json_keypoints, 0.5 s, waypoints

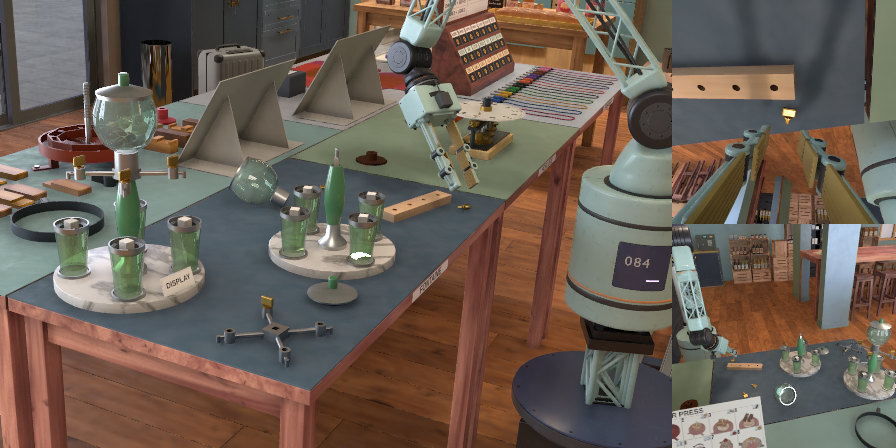R 108 -448 73, 52 44 -73, -67 75 -2, 46. Camera 2210 -548 738, -93 -9 -36, -11 99 5
{"arm": {"points": [45.3, -501.3, 160.7, 130.0, -472.6, 74.2, 86.3, -423.5, 72.6]}}

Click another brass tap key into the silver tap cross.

{"arm": {"points": [51.1, -495.2, 116.4, 134.2, -465.3, 28.7, 90.4, -416.2, 28.7]}}
